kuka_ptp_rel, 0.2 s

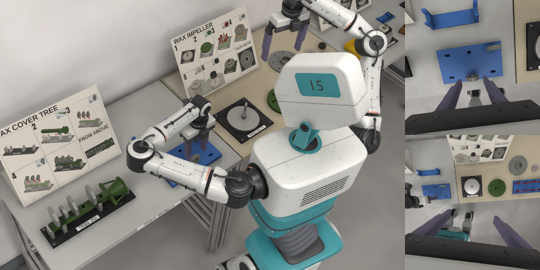R joints 142 21 -108 66 -46 112 -134, 435 -147 467, 0 0 -100, 0 -100 0, 128. L joints 93 47 -95 116 91 -87 81, 403 182 105, 0 0 -100, 22 -98 0, 64. Torso joints 364. Base. Camera -619 803 1631, 54 -34 -77, -46 -89 7

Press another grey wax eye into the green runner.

R: PTP_REL {A1 -0.02, A2 -0.04, A3 0.00, A4 -0.06, A5 -0.01, A6 0.01, A7 -0.02}
L: PTP_REL {A1 -1.99, A2 -0.36, A3 -1.18, A4 0.05, A5 -2.74, A6 1.48, A7 0.58}
L: GRIP(60.8)
